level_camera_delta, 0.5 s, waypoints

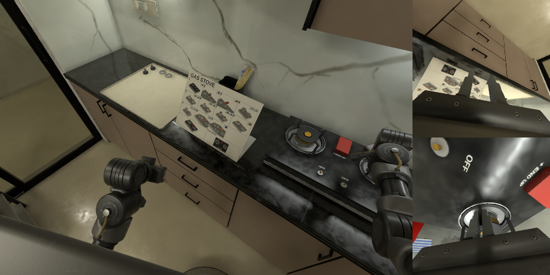R 652 650 383, 34 94 5, -14 0 99, 6. L -171 583 348, 13 83 55, -97 0 24, 32. Base. Camera 772, 0 76 65, 100 0 0

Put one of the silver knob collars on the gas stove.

R500493500500500500526 L500500500 B500500500
